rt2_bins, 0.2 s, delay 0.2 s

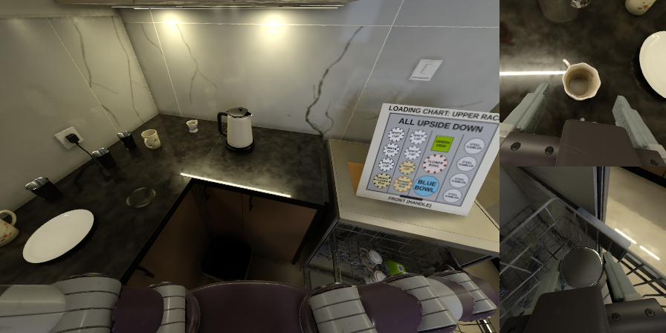R 236 -843 650, 44 -57 -70, -80 -60 -1, 56. L 29 675 957, 30 57 -77, 89 -45 1, 94. Base. Head 0 43. Camera 22 -1 1467, 73 0 -68, 0 -100 0

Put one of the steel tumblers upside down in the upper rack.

0 128 128 124 128 128 128 128 128 128 128 128 128 128 0 128 128 128 128 128
